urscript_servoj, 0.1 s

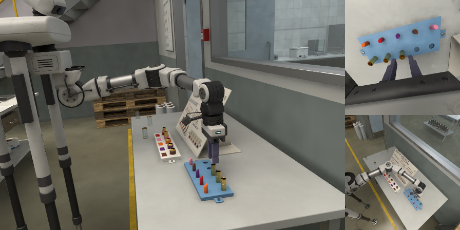R joints -1 98 97 76 81 85 106, 731 -362 77, 0 0 -100, 0 100 0, 32. Torso joints 651. Base. Camera 479 -1170 459, 14 95 -26, 98 -17 -7
servoj([-0.0205, 1.7078, 1.6983, 1.3274, 1.4076, 1.4851, 1.8537])
rq_move(181)
set_torso([0.651])
set_base([0.000, 0.000, 0.0000])

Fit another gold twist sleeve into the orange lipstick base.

servoj([-0.0203, 1.7038, 1.7012, 1.3276, 1.4107, 1.4812, 1.8534])
set_base([0.000, 0.000, 0.0001])
